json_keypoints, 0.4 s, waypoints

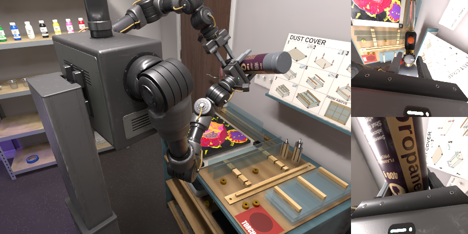R 595 -173 1343, 83 -15 53, 45 -38 -81, 73. L 590 -51 1326, 42 -38 -82, 81 -25 53, 38. Base. Camera -233 -652 1588, 57 67 -48, 75 -66 -3
{"right": {"points": [495.0, -154.3, 1279.3, 574.2, -155.0, 1380.8, 615.8, -190.5, 1305.2]}, "left": {"points": [540.3, -5.5, 1425.2, 614.1, -58.5, 1341.7, 566.7, -43.9, 1310.9]}, "base": [0.0, 0.0, 0.000]}

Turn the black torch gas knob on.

{"right": {"points": [495.1, -154.9, 1281.0, 576.2, -156.8, 1378.7, 613.8, -188.7, 1311.3]}, "left": {"points": [536.3, -2.0, 1431.8, 622.5, -58.6, 1355.6, 549.3, -36.0, 1308.9]}}
